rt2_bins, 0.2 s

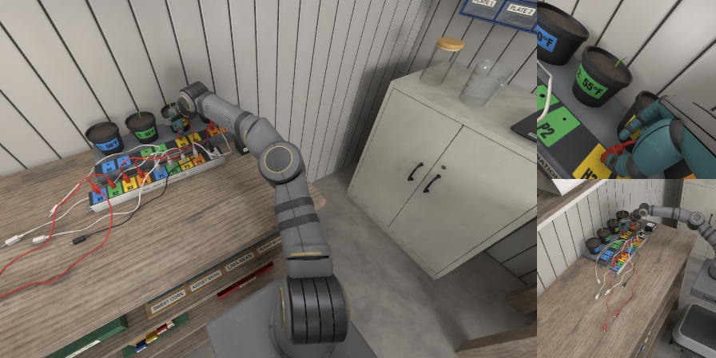R 718 51 80, 12 16 -98, 98 14 14, 12, tips 13 22 104, 13 56 105, 6 37 61. Base. Head -30 49. Camera 8 119 571, 57 -34 -75, -51 -86 0

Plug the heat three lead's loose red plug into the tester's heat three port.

0 129 128 128 131 130 124 220 128 128 128 128 128 128 127 128 129 128 128 128 128 128
